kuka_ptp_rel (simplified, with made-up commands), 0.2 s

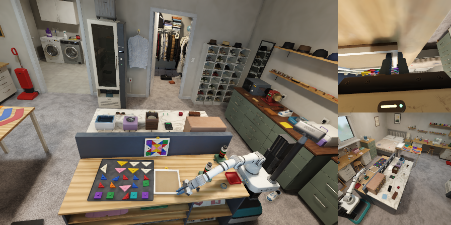R joints -17 68 37 -25 33 36, 937 220 22, 71 -2 -70, 4 100 1, 13. Torso joints 359. Base. Camera 1284 911 1255, -20 -82 -53, -98 16 13

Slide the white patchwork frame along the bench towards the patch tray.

PTP_REL {A1 0.06, A2 0.23, A3 -0.46, A4 0.22, A5 0.18, A6 -0.27}
GRIP(0.5)
